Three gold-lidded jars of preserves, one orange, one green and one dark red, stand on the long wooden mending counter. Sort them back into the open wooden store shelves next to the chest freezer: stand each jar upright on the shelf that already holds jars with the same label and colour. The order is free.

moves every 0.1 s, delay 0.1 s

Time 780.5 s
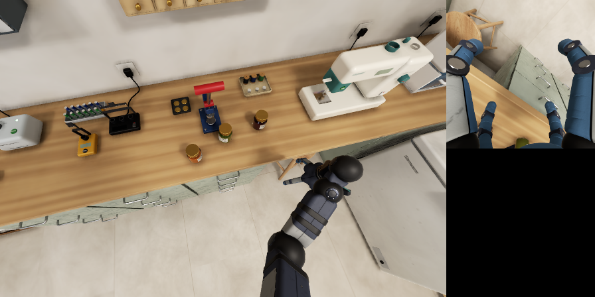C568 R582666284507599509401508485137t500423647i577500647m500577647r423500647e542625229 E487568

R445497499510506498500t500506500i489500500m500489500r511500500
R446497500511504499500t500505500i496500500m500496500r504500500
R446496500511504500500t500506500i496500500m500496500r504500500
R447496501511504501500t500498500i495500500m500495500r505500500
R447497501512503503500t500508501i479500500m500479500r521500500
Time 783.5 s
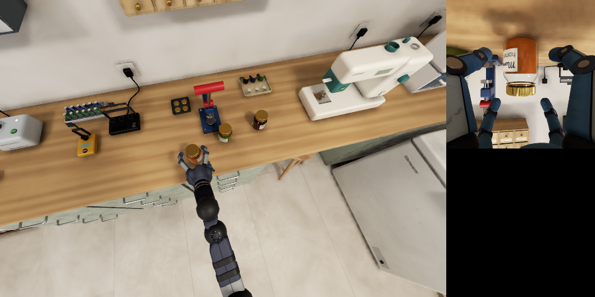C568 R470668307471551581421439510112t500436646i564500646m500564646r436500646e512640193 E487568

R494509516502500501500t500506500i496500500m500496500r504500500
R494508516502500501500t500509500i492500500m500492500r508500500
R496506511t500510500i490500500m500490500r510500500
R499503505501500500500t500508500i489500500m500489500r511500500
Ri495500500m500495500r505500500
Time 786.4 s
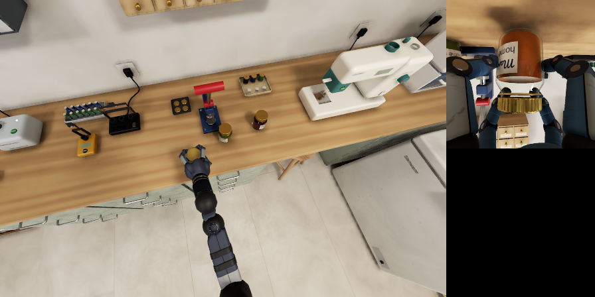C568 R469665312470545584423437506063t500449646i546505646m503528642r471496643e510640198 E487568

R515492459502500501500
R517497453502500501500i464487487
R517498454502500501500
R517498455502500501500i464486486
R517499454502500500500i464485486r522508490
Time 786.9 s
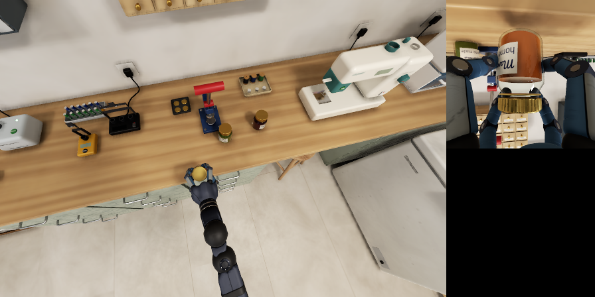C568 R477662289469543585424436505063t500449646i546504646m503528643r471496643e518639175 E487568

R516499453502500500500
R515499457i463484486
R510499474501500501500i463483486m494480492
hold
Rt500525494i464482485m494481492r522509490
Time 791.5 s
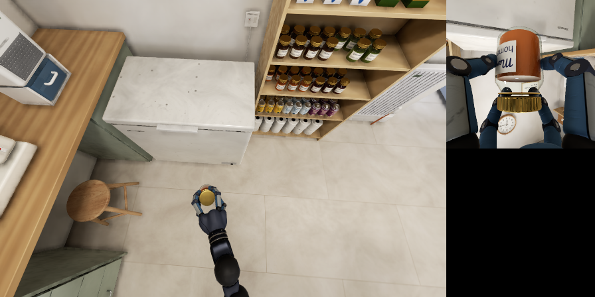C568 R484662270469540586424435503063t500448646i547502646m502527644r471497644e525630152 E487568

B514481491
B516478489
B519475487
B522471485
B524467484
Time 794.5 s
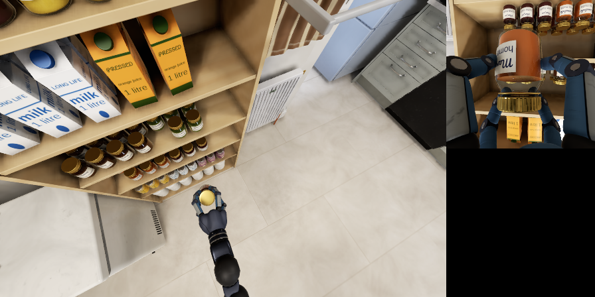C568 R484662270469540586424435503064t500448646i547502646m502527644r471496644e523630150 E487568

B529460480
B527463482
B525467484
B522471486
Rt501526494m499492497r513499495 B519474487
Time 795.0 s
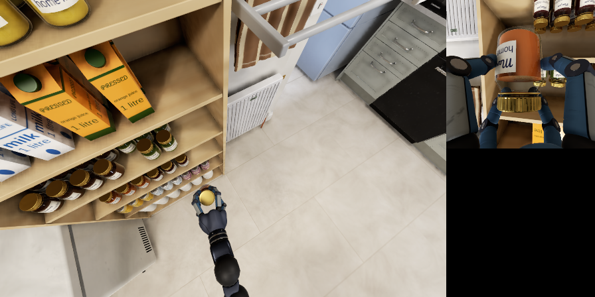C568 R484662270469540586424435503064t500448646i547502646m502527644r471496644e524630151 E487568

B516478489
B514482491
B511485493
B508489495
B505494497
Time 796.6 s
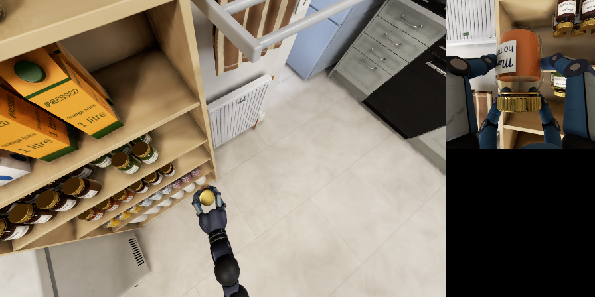C568 R484662270469540586424435503064t500447646i547502646m503527644r471496644e525629152 E487568

hold
hold
hold
hold
R492518510495499498500
R484537520490497496500
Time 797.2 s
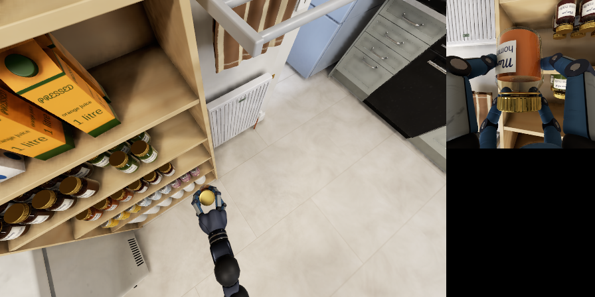C568 R484662270469540586424435503064t500447646i547502646m503527644r471496644e525630152 E487568

R480542525489497496500
R481543523489497495500t501527494m500493498
R481543523489497495500
R480541524488497495500
R480537527489498495500
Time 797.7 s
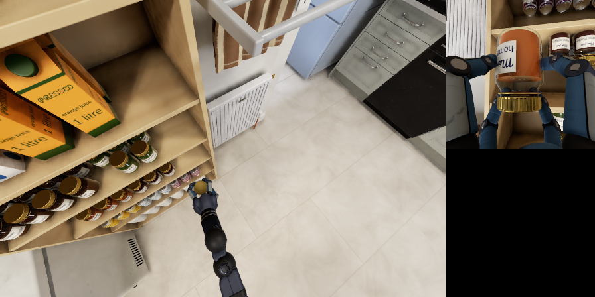C568 R474685282469559575419443511064t500448646i547502646m503527644r471496644e520639174 E487568

R480531531491499496500
R481521533494499497500
R482512534
R483505535498500499500
R483502536
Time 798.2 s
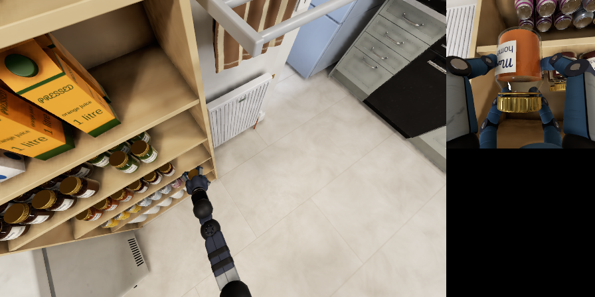C568 R463701299471570565415450516064t500448646i547502646m503527644r471496644e509640199 E487568

R484500537
R484501535
R485502534
R485503532
R489506525
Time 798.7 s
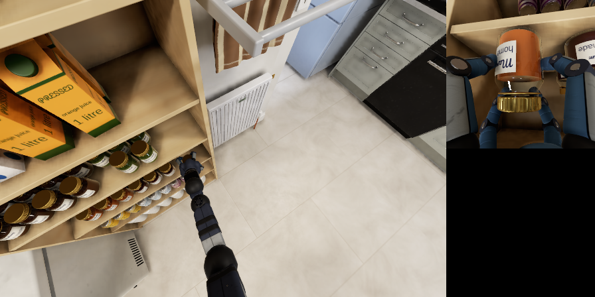C568 R454703318471571565415450516064t500448646i547502646m503527644r471496644e498633221 E487568

R493508516
R498508506
R500507502
R500506499
R499504501t501520496i469491490m500494498r509499497
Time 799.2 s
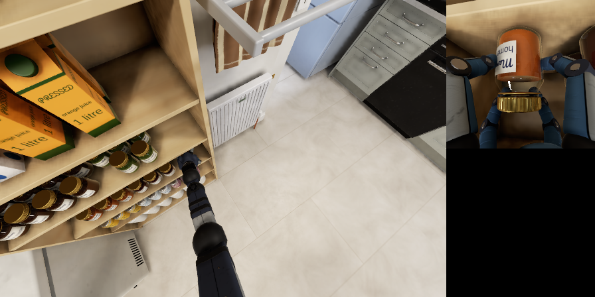C568 R451708326471571565415450516064t500448646i547502646m503527644r471496644e492625236 E487568

R500505500t500507499i490497498m500498499r503500499
Rt500499500i501499500m501500500r501500500
Rm501500500r500499500
Rt500498500i501497500m501500500
Ri501497501m500501500r499500500
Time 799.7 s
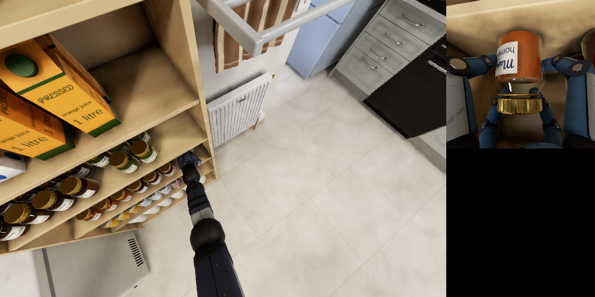C568 R451708327471571565415450516067t500446645i548504645m503529645r470496645e491623238 E487568

Rt500497500i503497501m500503500r497500500
R501503498t500495501i505497501m499509501r491502501
Rt500499501i502497500r490503501
Rt500498501i503499500m499510501r490502501
R500500499t500496500i505500500m499514501r486501501
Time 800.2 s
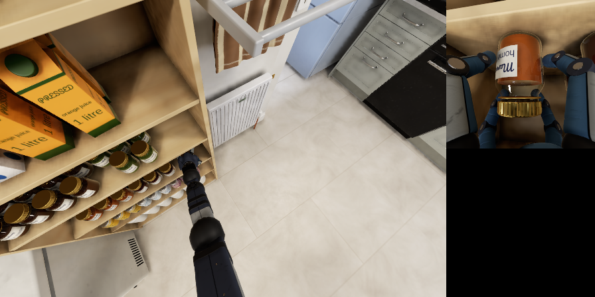C568 R451709326471571564415450517078t500442646i553501646m502536645r462498646e490622239 E487568

Rt500492500i508500500m499519501r483501501
Rt500490500i510500500m499520500r483501500
Rt500491500i510500500m499516500r486501500
Rt500495500i506500500
Rt500499500i502500500
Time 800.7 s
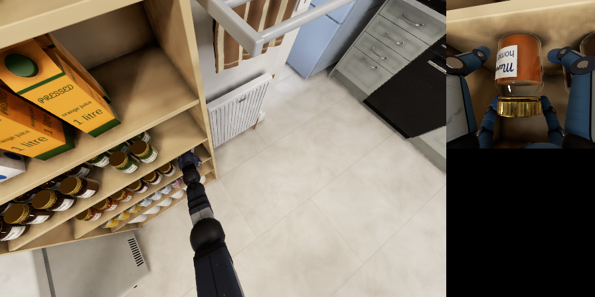C568 R451709326471571564415450517112t500432647i563500647m501560647r441499647e491623238 E487568

Rt500502500i499500500
R503498494
R507495485t500503500
R510494479500499501500
R510492481t500503500
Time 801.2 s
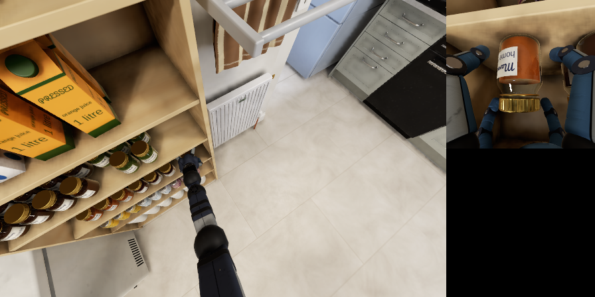C568 R452708323471571564415451517116t500432647i565500647m500564647r436500647e494628231 E487568

R513491474502500501500t500503500
R517490463505500502500t500502500
R521492454508500504500
R522494452511500505500
R521488454511500505500
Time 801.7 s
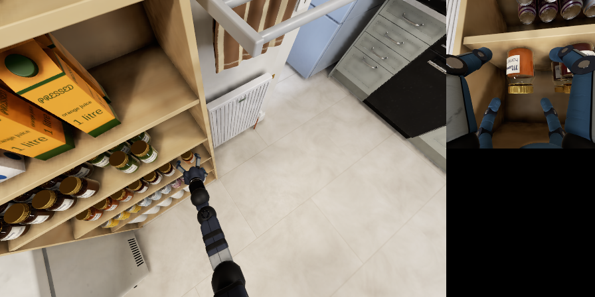C568 R461703306468566568417446513112t500436646i565500647m500564647r436500647e506639205 E487568

R519477458510500505500
R513464470507500503500
R507454484504500501500
R502464496502500501500
R501485499
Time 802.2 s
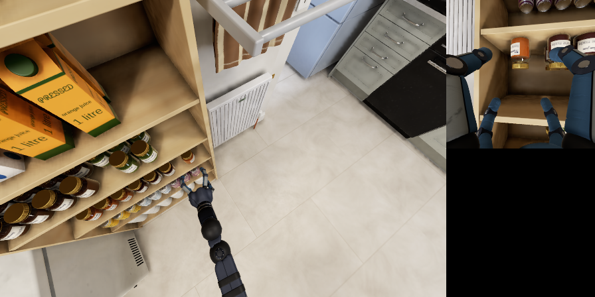C568 R469687287465554577420440505112t500436646i565500647m500564647r436500647e518639179 E487568

hold
hold
hold
hold
R500499500
R500495500e500495500
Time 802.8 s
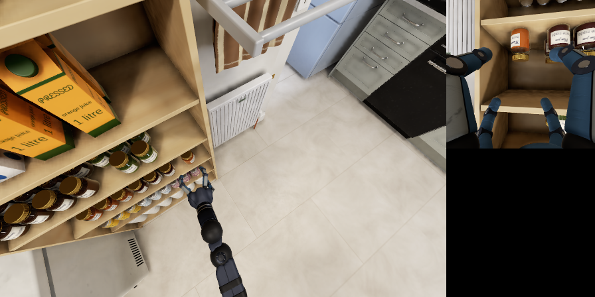C568 R469683287464553577420440505112t500436646i565500647m500564647r436500647e518639177 E487568

R500489500e500487500
R500482500e500481500
R500477500e501479500
R500474500e501479499
R500476500e500480500
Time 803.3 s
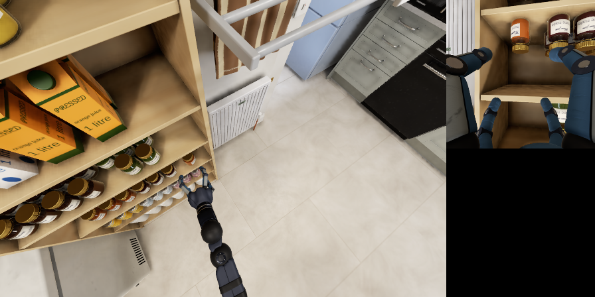C568 R469682286464553577420440505112t500436646i565500647m500564647r436500647e518640177 E487568

R500480500e500480500
R500481500e500480500
R500481500e500480500
R500481500e500480500
R500480500e500480500
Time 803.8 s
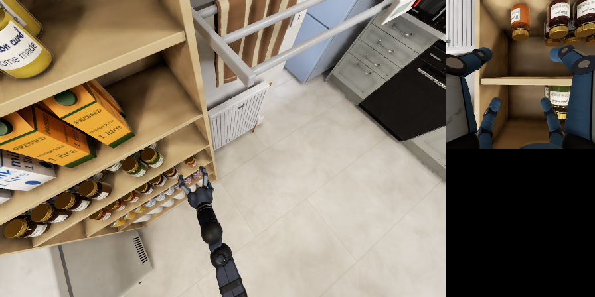C568 R469682286464553577420440505112t500436646i565500647m500564647r436500647e518640177 E487568

R500480500e500480500
R500481500e500480500
R500486500e500480501
R500493500e500486501
hold
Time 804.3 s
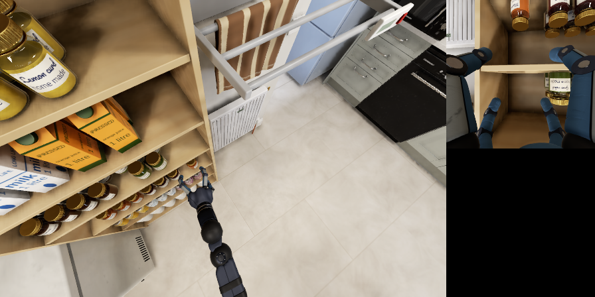C568 R469683286464553577420440505112t500436646i565500647m500564647r436500647e518640177 E487568

hold
hold
R500499500
hold
B499502502
B498507508
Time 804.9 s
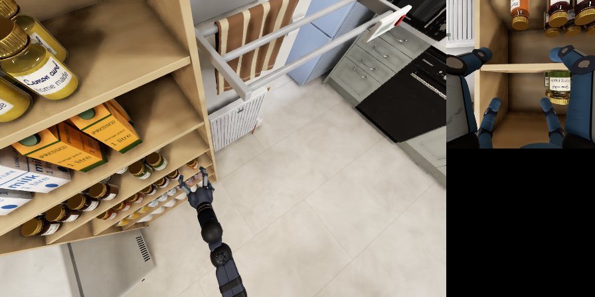C568 R469684286464553577420440505112t500436646i565500647m500564647r436500647e518639177 E487568

B497515516
B495522524
B493529531
B491535538
B489541544
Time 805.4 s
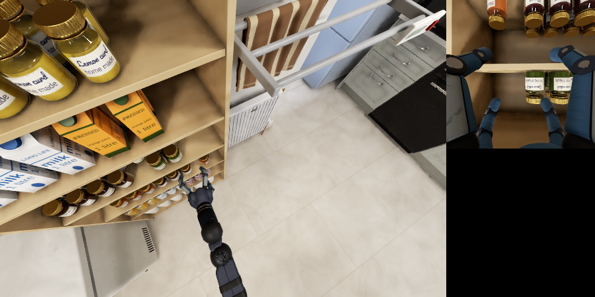C568 R469684286464553577420440505112t500436646i565500647m500564647r436500647e520639178 E487568

B487547550
B486552556
B485556561
B483559565
B482562568
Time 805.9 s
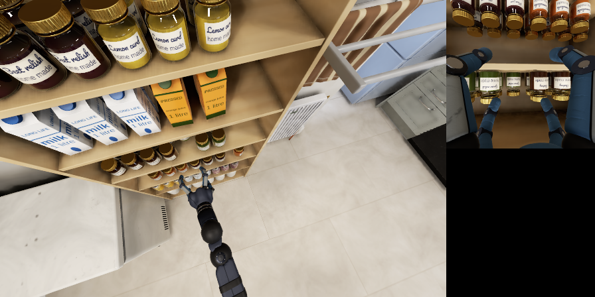C568 R469684287465553577420440505112t500436646i565500647m500564647r436500647e521639179 E487568

B481565571
B480567573
B480567574
B480567573
B481566572
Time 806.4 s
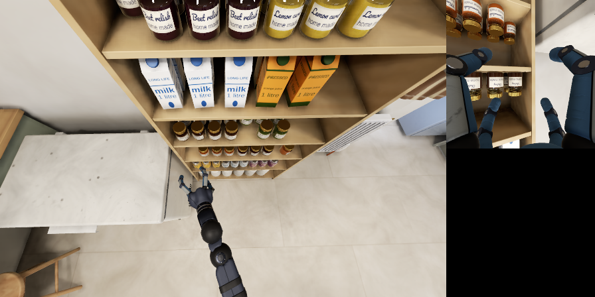C568 R469684287465553577420440505112t500436646i565500647m500564647r436500647e521639179 E487568

B481565571
B482563569
B483560566
B484556561
B486552557
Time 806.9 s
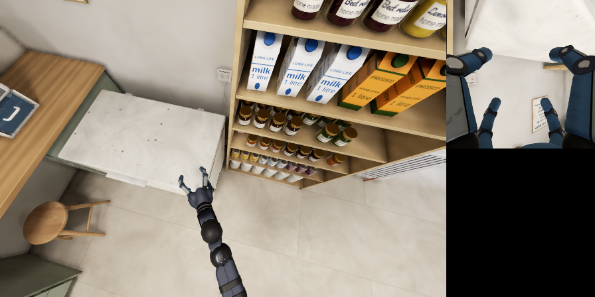C568 R469684287465553577420440505112t500436646i565500647m500564647r436500647e521639179 E487568

B487547551
B489542545
B491536539
B493529532
B494522525
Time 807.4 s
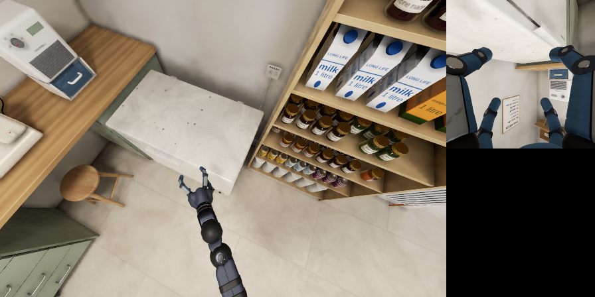C568 R469684286465553577420440505112t500436646i565500647m500564647r436500647e520639178 E487568

B496516517
B498509509
B500503503
B503503503
B506508506
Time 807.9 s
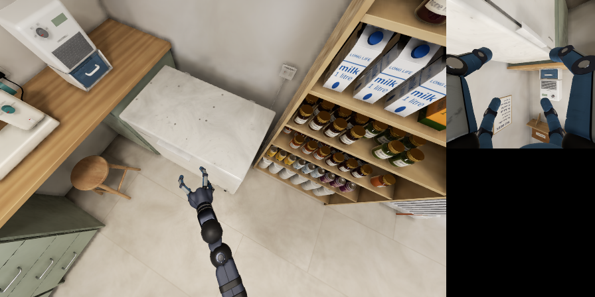C568 R469684286465553577420440505112t500436646i565500647m500564647r436500647e518639177 E487568

B509513510
B512517514
B514522517
B517527521
B520530524
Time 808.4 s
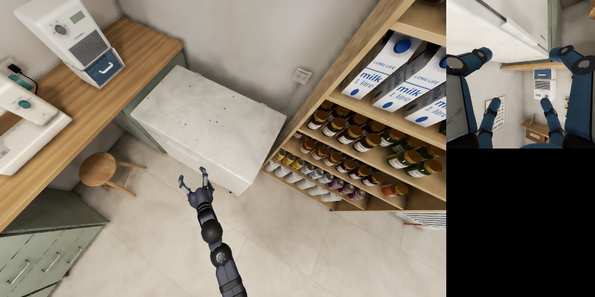C568 R469684286464553577420440505112t500436646i565500647m500564647r436500647e520639177 E487568

B523534527
B525538529
B527541532
B528544535
B530547537
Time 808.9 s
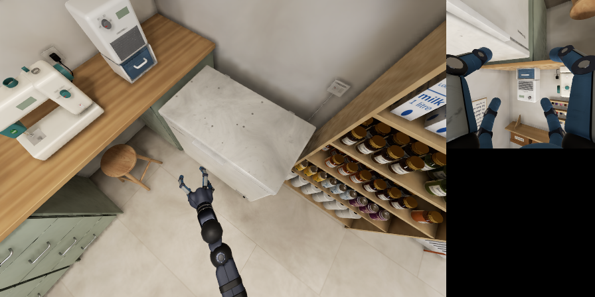C568 R469684286464553577420440505112t500436646i565500647m500564647r436500647e521639176 E487568

B532550539
B534553541
B536556543
B537557545
B537558546
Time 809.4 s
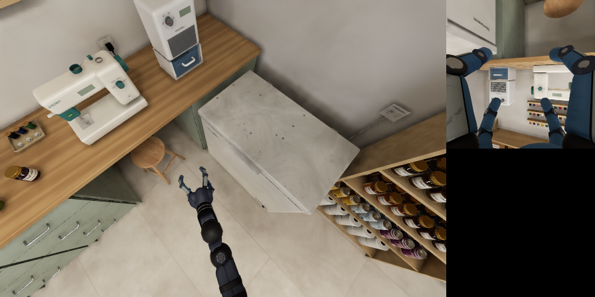C568 R469684286465553577420440505112t500436646i565500647m500564647r436500647e521639176 E487568

B538560546
B538561547
B539561548
B539561548
B539561547
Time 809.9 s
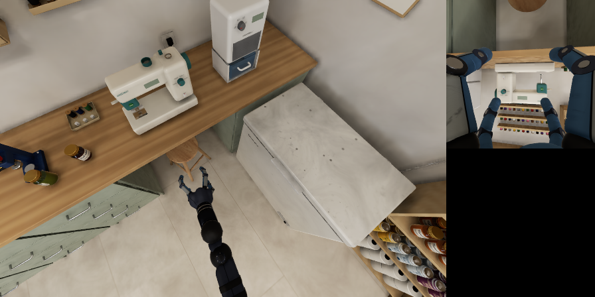C568 R469684286465553577420440505112t500436646i565500647m500564647r436500647e522639176 E487568

B538561547
B538560547
B537559546
B536557544
B535555543
